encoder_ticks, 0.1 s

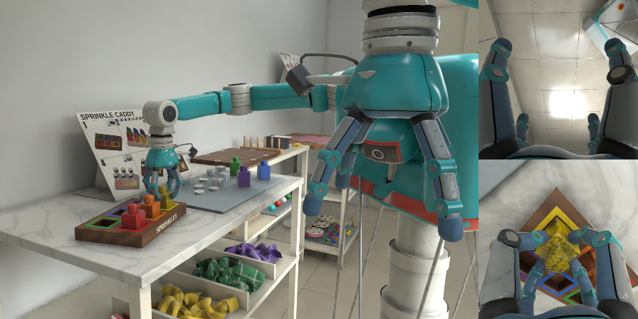R joints 74 54 -71 76 88 -84 -23, 551 -310 65, -1 0 -100, 51 86 -1, 36, tips 0 -25 121, 24 0 121, 0 24 121, -25 0 122. L joints 58 79 -29 113 -80 111 -41, 393 372 241, 0 0 -100, 0 -100 0, 126, tips 0 73 123, 73 0 123, 0 -73 123, -73 0 123. Torso joints 405. Base. Camera 609 647 335, -26 -95 -18, -96 27 1
2885,2665,1244,2918,3045,1092,1789,36,0,-25,121,24,0,121,0,24,121,-25,0,122,2713,2946,1717,3335,1140,3314,1582,126,0,73,123,73,0,123,0,-73,123,-73,0,123,405,0,0,2048

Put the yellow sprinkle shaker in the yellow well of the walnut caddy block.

2883,2662,1232,2914,3046,1107,1788,21,0,-3,109,-8,0,101,1,-7,101,6,0,104,2712,2945,1716,3334,1138,3314,1581,126,0,73,123,73,0,123,0,-73,123,-73,0,123,406,0,0,2048
